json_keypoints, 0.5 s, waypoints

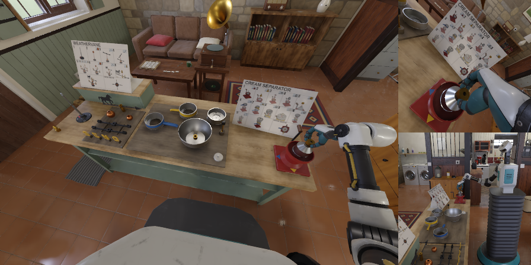R 516 -455 195, -1 0 -100, 99 15 -1, 25, tips 14 27 124, 24 66 125, 6 68 126, -10 40 59, -21 40 54. Base. Camera 72 7 734, 61 11 -79, 17 -99 -1
{"arm": {"points": [516.9, -455.3, 314.9, 494.1, -458.3, 195.0, 538.4, -451.4, 194.8], "thumb": [14.4, 27.5, 124.2], "index": [23.7, 66.4, 125.1], "middle": [6.5, 68.3, 125.6], "ring": [-9.7, 40.4, 59.5], "little": [-21.0, 40.2, 53.7]}, "base": [0.0, 0.0, 0.000]}

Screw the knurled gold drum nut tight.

{"arm": {"points": [517.3, -455.1, 314.8, 507.3, -443.3, 194.9, 526.4, -466.3, 194.8], "thumb": [16.6, 45.4, 119.2], "index": [22.7, 57.8, 123.2], "middle": [6.0, 56.2, 120.6], "ring": [-10.2, 41.9, 56.7], "little": [-21.0, 40.8, 51.7]}, "base": [-0.1, 0.0, -0.001]}
